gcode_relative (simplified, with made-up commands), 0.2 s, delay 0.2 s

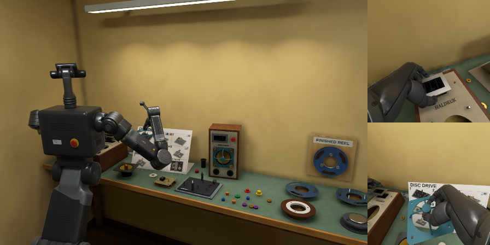R 399 -263 313, 17 62 -77, 97 -26 0, 12, tips 15 28 124, 15 66 125, 7 45 63, -10 43 56, -22 42 51. L 591 115 182, -8 -41 -91, -99 16 1, 35, tips 14 -12 124, 15 -80 125, 6 -45 63, -10 -43 56, -22 -42 51. Base. Camera -1314 -908 836, 94 21 -26, 21 -98 -2

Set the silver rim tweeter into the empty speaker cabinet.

T1 G91 G1 X0.0 Y0.0 Z0.0 A0.0 B0.0 C0.0 S0.0
T2 G91 G1 X-0.1 Y0.5 Z-11.1 A0.0 B0.0 C0.0 S19.1
